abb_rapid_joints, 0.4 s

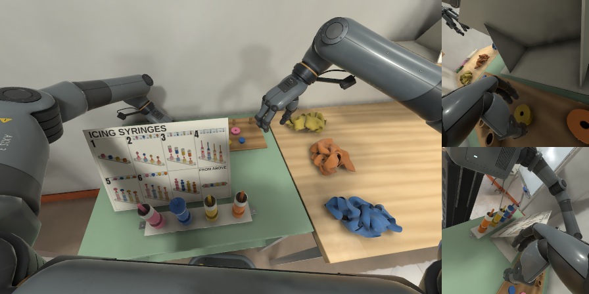R joints 64 67 -47 106 124 -85 -62, 498 -139 254, 0 0 -100, -43 90 0, 48, tips 17 15 124, 26 78 124, 6 79 125, -13 40 66. L joints 77 53 -95 57 144 -74 -107, 598 273 49, 0 0 -100, 34 94 0, 52, tips 16 -13 123, 27 -81 125, 6 -81 125, -13 -40 67. Torso joints 657. Base. Camera 125 4 605, 61 3 -79, 5 -100 0
T_ROB_R: MoveAbsJ [64.3,67.3,-47.0,105.7,124.2,-85.4,-62.2], vmax, fine, tool0;
T_ROB_R: g_MoveTo 47.7;
T_ROB_R: Set_thumb [17.1,14.6,123.6];
T_ROB_R: Set_index [26.4,78.5,124.3];
T_ROB_R: Set_middle [5.6,79.0,124.7];
T_ROB_R: Set_ring [-13.1,40.2,66.5];
T_ROB_L: MoveAbsJ [76.9,52.9,-95.3,56.7,143.8,-74.4,-106.8], vmax, fine, tool0;
T_ROB_L: g_MoveTo 51.9;
T_ROB_L: Set_thumb [16.5,-12.8,123.4];
T_ROB_L: Set_index [26.7,-81.2,124.6];
T_ROB_L: Set_middle [5.6,-81.3,124.7];
T_ROB_L: Set_ring [-13.1,-40.4,66.5];
Set_torso [656.8];
Set_base [0.0,0.0,0.0];

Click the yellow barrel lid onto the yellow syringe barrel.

T_ROB_R: MoveAbsJ [64.3,64.0,-49.1,102.5,120.7,-82.8,-60.8], vmax, fine, tool0;
T_ROB_R: g_MoveTo 51.6;
T_ROB_R: Set_thumb [17.1,12.6,123.6];
T_ROB_R: Set_index [26.4,80.5,124.3];
T_ROB_R: Set_middle [5.6,81.0,124.7];
T_ROB_R: Set_ring [-13.3,40.3,65.7];
T_ROB_L: MoveAbsJ [74.2,51.8,-92.2,55.5,141.2,-74.5,-106.7], vmax, fine, tool0;
T_ROB_L: g_MoveTo 52.1;
T_ROB_L: Set_thumb [16.6,-12.8,123.4];
T_ROB_L: Set_index [26.9,-81.8,124.2];
T_ROB_L: Set_middle [5.6,-82.0,124.5];
T_ROB_L: Set_ring [-13.2,-40.5,66.7];
Set_torso [658.3];
